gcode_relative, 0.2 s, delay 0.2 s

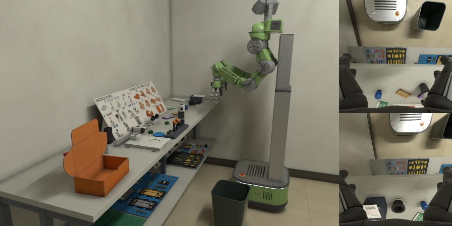R 401 -166 146, 0 0 -100, 0 100 0, 126, tips 18 -101 127, 18 100 130, -18 100 130, -18 -99 131. L 385 115 146, -1 -1 -100, 0 100 -1, 126, tips 19 97 130, 18 -97 132, -18 -96 132, -18 96 132. Base. Camera -108 2278 596, 38 -89 -25, -92 -39 -2

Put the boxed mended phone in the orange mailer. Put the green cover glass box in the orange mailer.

M100 (base) 53.1 -5.0 0.0
